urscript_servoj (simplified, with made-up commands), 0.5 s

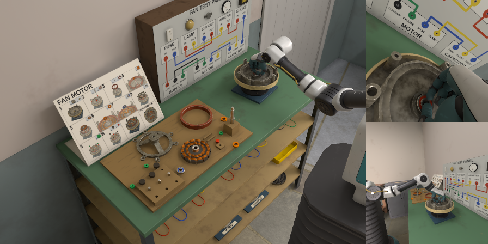R joints 42 27 67 16 -70 10, 612 -482 90, 3 -1 -100, 94 -35 3, 0, tips 17 37 104, 19 58 106, 7 43 75, -10 40 66, -22 39 59. Torso joints 345. Base. Camera 12 856 1098, 46 -58 -67, -81 -59 -4
servoj([0.7261, 0.4728, 1.1699, 0.2732, -1.2301, 0.1669])
rq_move(255)
set_thumb([0.017, 0.037, 0.104])
set_index([0.019, 0.058, 0.106])
set_middle([0.007, 0.043, 0.075])
set_ring([-0.010, 0.040, 0.066])
set_little([-0.022, 0.039, 0.059])
set_torso([0.345])
set_base([0.000, 0.000, 0.0000])

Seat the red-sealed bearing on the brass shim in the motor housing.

servoj([0.7078, 0.4646, 1.1322, 0.2747, -1.2015, 0.1606])
rq_move(254)
set_thumb([0.018, 0.044, 0.102])
set_index([0.020, 0.052, 0.104])
set_middle([0.007, 0.043, 0.071])
set_ring([-0.010, 0.040, 0.062])
set_little([-0.021, 0.039, 0.056])
set_torso([0.344])
